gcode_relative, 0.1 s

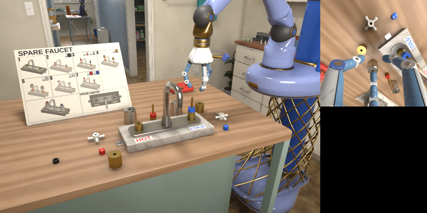R 571 110 977, 1 0 -100, 94 33 1, 49, tips 0 -32 147, 28 16 146, -28 16 146. Base. Camera 1046 881 1290, -34 -84 -41, -93 38 -1

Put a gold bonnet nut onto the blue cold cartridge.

G91 G1 X-7.6 Y-8.7 Z-13.1 A0.0 B0.1 C7.7 S48.9
